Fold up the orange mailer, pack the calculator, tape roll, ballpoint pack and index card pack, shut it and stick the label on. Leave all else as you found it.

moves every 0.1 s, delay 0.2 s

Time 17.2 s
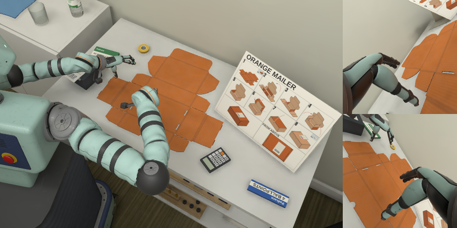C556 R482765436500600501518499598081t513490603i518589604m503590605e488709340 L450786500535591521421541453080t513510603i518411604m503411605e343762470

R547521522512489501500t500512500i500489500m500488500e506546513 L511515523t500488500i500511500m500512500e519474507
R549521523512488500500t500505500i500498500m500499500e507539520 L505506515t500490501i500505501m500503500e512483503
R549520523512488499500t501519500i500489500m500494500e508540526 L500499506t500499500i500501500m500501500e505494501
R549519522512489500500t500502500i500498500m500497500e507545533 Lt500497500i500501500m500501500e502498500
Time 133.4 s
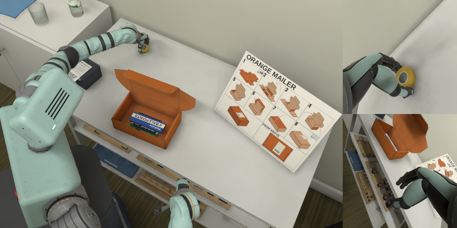C556 R509776353500600501508499600037t513515604i518564606m503564606e489743259 L467809555501600502458502409049t513493604i518430606m503432605e395758491

Lt501482498i500510499m500506499
Lt501483498i500511499m500507499
hold
Lm500507499
Li499511499
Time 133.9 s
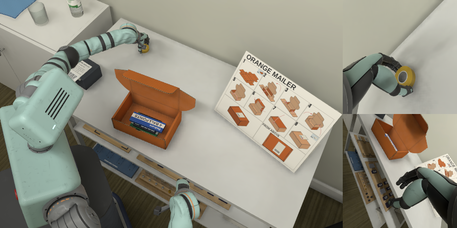C556 R509776353500600501508499600037t513515604i518564606m503564606e489743259 L467809555501600502458502409047t513489604i518429605m504430605e395758491

hold
hold
L500497499
hold
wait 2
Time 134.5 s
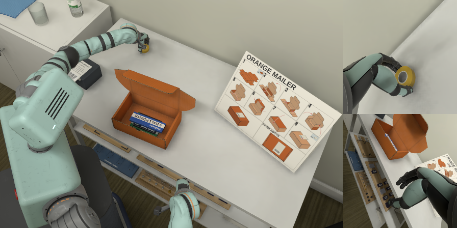C556 R509776353500600501508499600037t513515604i518564606m503564606e489743259 L467808555501600502458502409047t513489604i518429605m503430605e395758491

R497496486 L499488499
R496495472e479487479 L499475496500502500500
R496498467e474489477 L498461484500515500500
R496502469 L496453470500530500500
R497501481 L496453459499537500500
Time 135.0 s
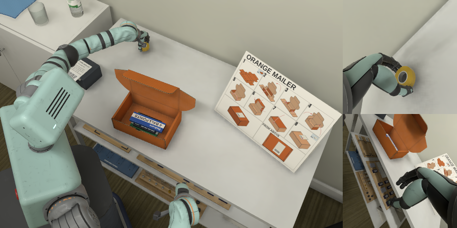C556 R508775347500600501509499600037t513515604i518564606m503564606e484740254 L467804554501600502457502410047t513489604i518429605m503430605e394756492

R498500493 L496457454499538500500t502483497
L497463458499534500500
R500499500 L497469466498528500500
L498480480498516500500
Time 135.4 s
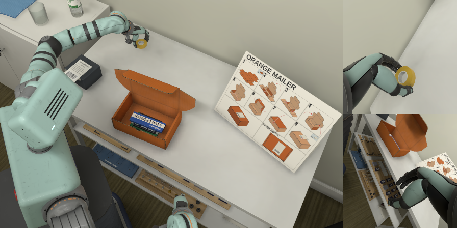C556 R507776339500600502508498600037t513515604i518564606m503564606e477738249 L466784538501600503419503442047t513489604i518429605m503430605e378746494

L499492493499506500500
hold
L499499499499500500500
hold
